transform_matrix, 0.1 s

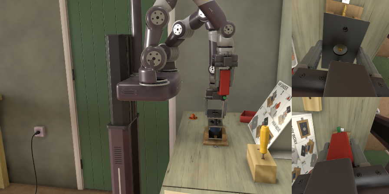R 350 -130 322, -2 0 -100, -97 -26 1, 46. L 323 46 143, 0 1 -100, -100 -2 0, 80. Base. Camera 289 -1278 518, -23 95 -22, 97 23 -3
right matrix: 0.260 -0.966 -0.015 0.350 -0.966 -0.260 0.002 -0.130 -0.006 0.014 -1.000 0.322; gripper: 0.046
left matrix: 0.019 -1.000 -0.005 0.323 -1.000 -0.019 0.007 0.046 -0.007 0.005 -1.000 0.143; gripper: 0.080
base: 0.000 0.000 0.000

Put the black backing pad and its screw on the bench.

right matrix: 0.293 -0.956 -0.015 0.350 -0.956 -0.293 0.002 -0.130 -0.007 0.014 -1.000 0.322; gripper: 0.036
left matrix: 0.018 -1.000 -0.006 0.322 -1.000 -0.018 0.008 0.046 -0.008 0.006 -1.000 0.147; gripper: 0.070
